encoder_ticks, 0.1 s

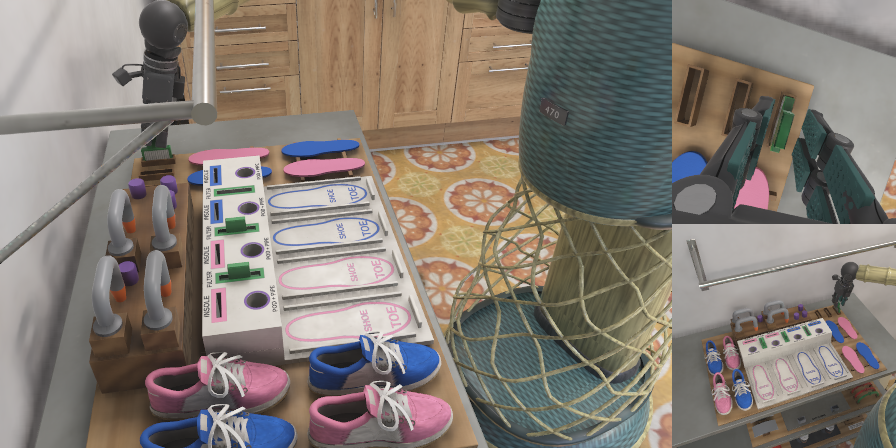R joints 91 69 86 99 -101 -77 51, 783 -501 82, 24 -7 -97, -32 -95 -1, 30. Torso joints 565. Base. Camera 971 645 721, -37 -69 -63, -88 47 0
3079,2828,3030,3170,897,1171,2624,30,565,0,0,2048

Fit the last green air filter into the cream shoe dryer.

3079,2829,3030,3170,898,1171,2623,0,565,0,0,2048
